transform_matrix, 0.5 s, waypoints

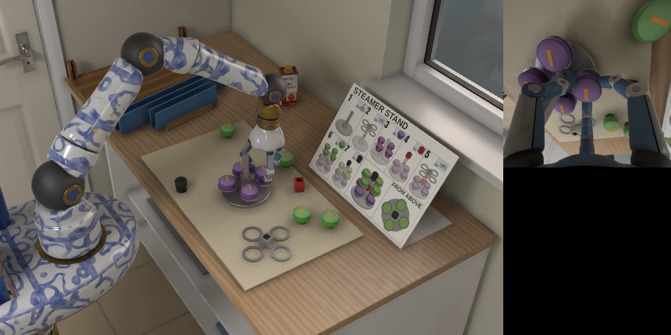R 576 -49 73, -6 2 -100, 62 -78 -6, 40, tips 0 -28 146, 24 14 146, -24 14 146. Camera -224 -1160 1192, 44 64 -63, 82 -57 0
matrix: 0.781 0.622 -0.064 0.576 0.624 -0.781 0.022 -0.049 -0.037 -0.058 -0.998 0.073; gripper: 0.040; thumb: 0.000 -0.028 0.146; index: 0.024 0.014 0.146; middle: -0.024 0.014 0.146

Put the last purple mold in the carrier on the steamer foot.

matrix: 0.781 0.620 -0.072 0.576 0.623 -0.781 0.034 -0.049 -0.035 -0.071 -0.997 0.061; gripper: 0.026; thumb: 0.000 -0.018 0.142; index: 0.010 0.004 0.139; middle: -0.010 0.006 0.140
